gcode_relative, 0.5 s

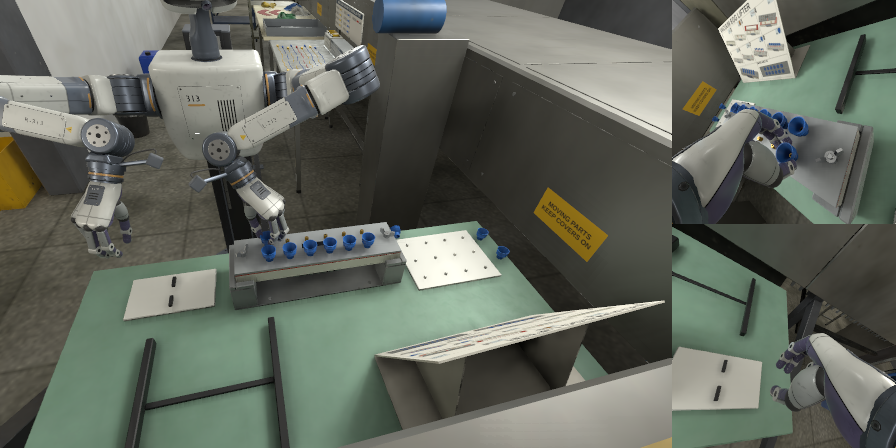R 485 -208 166, -1 1 -100, 92 -38 -1, 26, tips 15 27 125, 24 67 125, 6 68 125, -10 40 66, -21 39 60. L 489 100 143, 1 -1 -100, -64 -77 0, 21, tips 15 -29 124, 23 -65 125, 4 -66 125, -10 -43 56, -22 -42 51. Base. Camera 1084 97 690, -73 21 -65, 24 97 5

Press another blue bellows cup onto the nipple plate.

T1 G91 G1 X0.0 Y0.0 Z0.0 A0.0 B0.0 C0.0 S26.4
T2 G91 G1 X-0.7 Y-0.3 Z-5.6 A0.0 B0.0 C0.0 S4.6
T2 M100 (thumb) 0.9 -1.2 -0.4
